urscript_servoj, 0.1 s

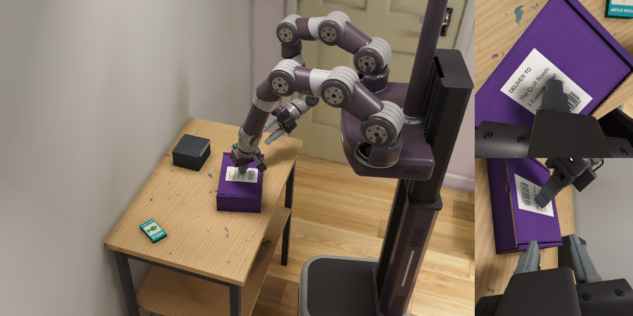R joints 23 65 29 112 -57 -79 -95, 410 -141 154, 69 60 -41, 50 1 86, 44. L joints -21 58 25 79 -108 -12 73, 482 -18 90, 15 -27 -95, -85 -53 1, 0. Torso joints 857. Base. Camera 318 1453 1403, 9 -76 -65, -99 -11 -1
servoj([0.4085, 1.1264, 0.5063, 1.9617, -0.9963, -1.3759, -1.6562]) # right
rq_move(136) # right
servoj([-0.3611, 1.0109, 0.4368, 1.3816, -1.8859, -0.2066, 1.2707]) # left
rq_move(255) # left
set_torso([0.857])
set_base([0.000, 0.000, 0.0000])

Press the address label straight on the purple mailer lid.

servoj([0.4771, 1.0972, 0.4882, 1.9689, -1.0643, -1.3305, -1.6357]) # right
rq_move(69) # right
servoj([-0.3722, 0.9356, 0.5102, 1.3981, -1.8274, -0.2007, 1.2221]) # left
set_base([0.000, 0.000, -0.0001])
